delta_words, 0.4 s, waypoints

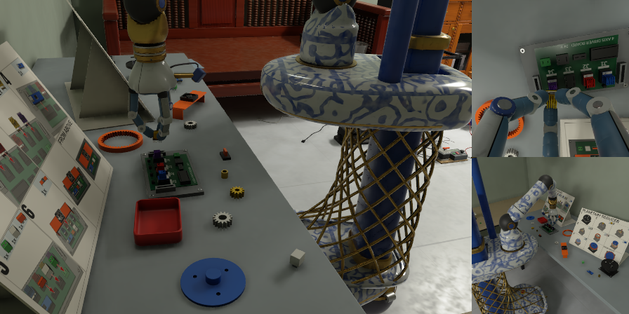R -152 348 773, 2 100 1, -40 2 -92, 10, tips 0 -11 147, 13 8 147, -11 7 146. Base. Camera 427, 1 46 89, 100 -3 0

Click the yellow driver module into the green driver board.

R right 5 down 26 near 32 ccw 13 close 10t500508496i491492494m507497496
